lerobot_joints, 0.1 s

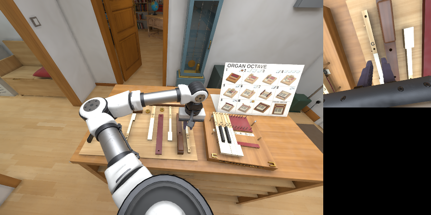R joints -48 90 83 127 86 95 99, 607 -104 963, 0 -1 -100, -2 100 -1, 21. Torso joints 666. Base. Camera 251 6 1459, 70 5 -71, 7 -100 0
{"j1.pos": -47.9, "j2.pos": 90.4, "j3.pos": 83.4, "j4.pos": 127.3, "j5.pos": 85.9, "j6.pos": 94.6, "j7.pos": 99.4, "grip.pos": 19, "t1.pos": 665.6, "forward.pos": 0.0, "left.pos": 0.0, "turn_left.pos": 0.0}

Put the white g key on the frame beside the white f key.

{"j1.pos": -47.9, "j2.pos": 89.1, "j3.pos": 86.2, "j4.pos": 127.8, "j5.pos": 88.5, "j6.pos": 93.2, "j7.pos": 99.0, "grip.pos": 19, "t1.pos": 665.6, "forward.pos": -0.1, "left.pos": 0.0, "turn_left.pos": 0.0}
